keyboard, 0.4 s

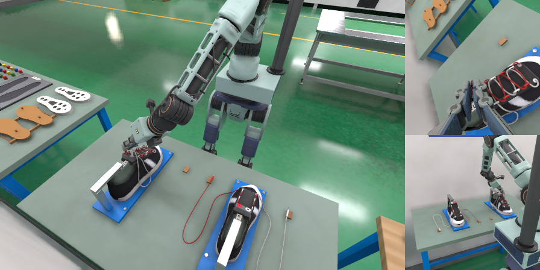R -251 521 466, -68 71 19, 64 43 64, 5. Base. Camera 698, 1 71 71, 100 -2 0

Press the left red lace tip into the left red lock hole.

> d1 r1 w1 x5
